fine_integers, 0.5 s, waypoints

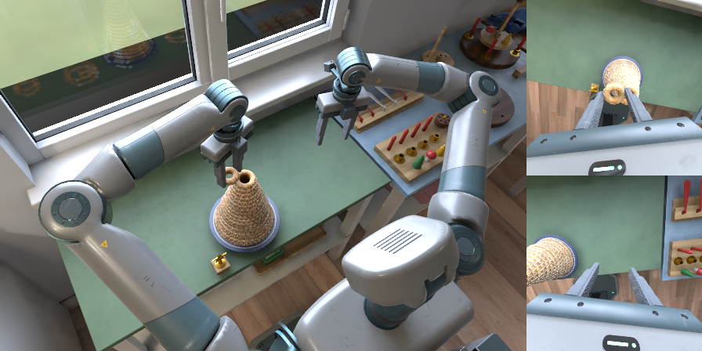R 511 -295 260, -1 1 -100, -26 -97 -1, 71. L 520 41 309, 0 1 -100, 34 -94 0, 51. Base. Camera 31 286 1131, 45 -32 -83, -53 -85 4
51051,-29452,26037,-31046,4094,105,7119,51954,4079,30901,-30893,-5441,-33,5079,0,0,0

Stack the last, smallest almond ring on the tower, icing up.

51179,-30165,24902,-31128,4138,52,7120,51207,-70,29249,-30929,-5537,-30,4795,-6,16,-5
